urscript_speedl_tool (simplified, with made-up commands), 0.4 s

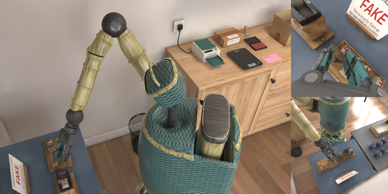R -421 1270 885, -34 80 -49, -81 1 59, 37. Camera 1324, 0 69 72, 100 -1 0

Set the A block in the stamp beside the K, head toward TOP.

speedl(in_tool([-0.005, 0.000, 0.006, 0.00, 0.00, 0.00]), a=5)
rq_move(171)
